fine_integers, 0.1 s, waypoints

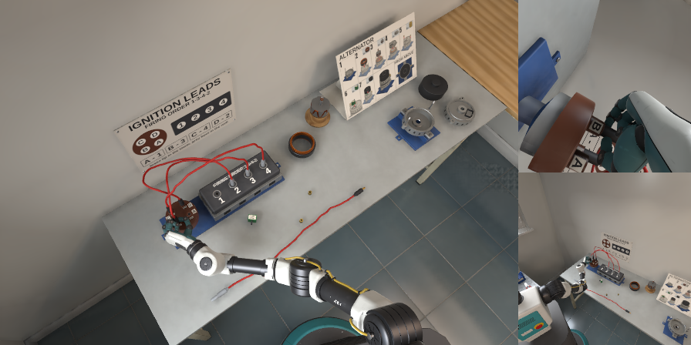R 481 -690 135, -8 -99 -14, 100 -8 2, 2, tips 13 34 105, 18 58 108, 6 45 63, -10 43 56, -22 42 51. Base. Camera 294 -215 1374, -10 -42 -90, -97 24 -1
48076,-69047,13490,13794,12543,-11827,237,1282,3447,10521,1823,5849,10804,650,4517,6287,-1033,4318,5596,-2214,4177,5065,0,0,0

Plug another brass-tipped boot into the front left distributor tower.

48076,-69045,12906,13768,12688,-11880,0,2012,5272,9396,2244,3905,9494,650,4520,6280,-1067,4266,5573,-2179,4175,5056,80,80,6
